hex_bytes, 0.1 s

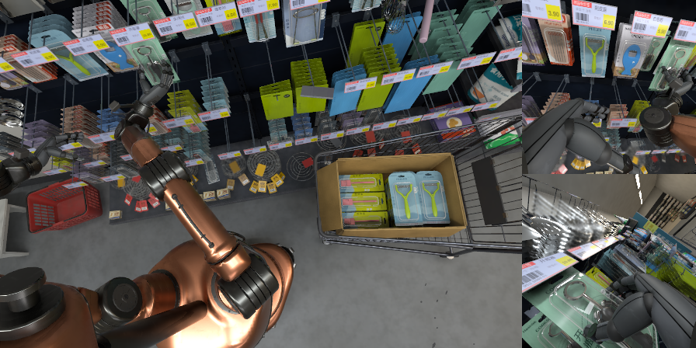R -421 720 567, -8 -29 95, 100 -3 8, 56, tips 14 5 105, 17 74 105, 3 73 105, -11 73 102. L -624 737 326, 77 61 18, 40 -25 -88, 81, tips 13 10 103, 18 -89 104, 3 -89 105, -11 -90 102. Camera 2054, -13 95 29, 99 13 0

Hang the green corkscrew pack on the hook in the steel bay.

81A80080C8008008007B87F47FF7F480080080080880C7F9800800800800800800800800800000800800800800800800800800800800800800
